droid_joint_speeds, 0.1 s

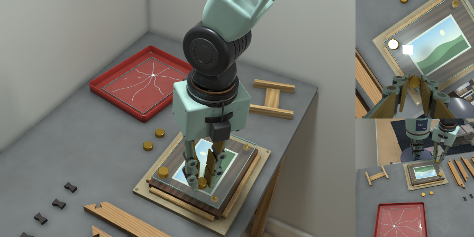R joints 3 38 120 0 21 -142, 687 -37 101, 1 0 -100, -66 -75 -1, 24. Torso joints 168. Camera 456 507 808, 35 -65 -68, -87 -49 2

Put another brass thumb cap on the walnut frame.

[0.03, -0.02, 0.20, 0.09, -0.20, -0.91, 0.99, 0.000]
